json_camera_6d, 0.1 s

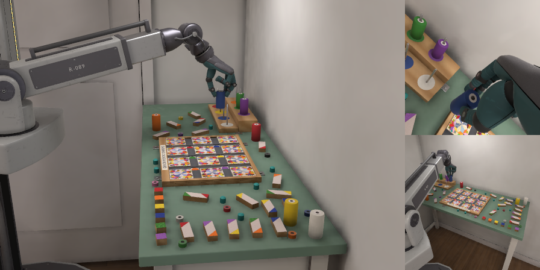R 62 -143 1582, -1 94 33, 97 -7 23, 23, tips 15 27 121, 24 65 123, 6 66 122, -8 29 64, -17 31 57. Base. Camera 557, 0 -94 -34
{"arm": {"position": [0.062, -0.143, 1.582], "rotation": [-0.242, -0.321, 0.916, 0.970, -0.069, 0.232], "gripper": 0.023, "thumb": [0.015, 0.027, 0.121], "index": [0.024, 0.065, 0.123], "middle": [0.006, 0.066, 0.122], "ring": [-0.008, 0.029, 0.064], "little": [-0.017, 0.031, 0.057]}, "base": [0.000, 0.000, 0.000]}

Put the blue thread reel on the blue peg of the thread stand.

{"arm": {"position": [0.067, -0.166, 1.627], "rotation": [-0.250, -0.318, 0.915, 0.968, -0.079, 0.237], "gripper": 0.009, "thumb": [0.017, 0.043, 0.116], "index": [0.022, 0.055, 0.121], "middle": [0.006, 0.061, 0.121], "ring": [-0.008, 0.029, 0.063], "little": [-0.016, 0.031, 0.058]}, "base": [0.000, 0.000, 0.000]}
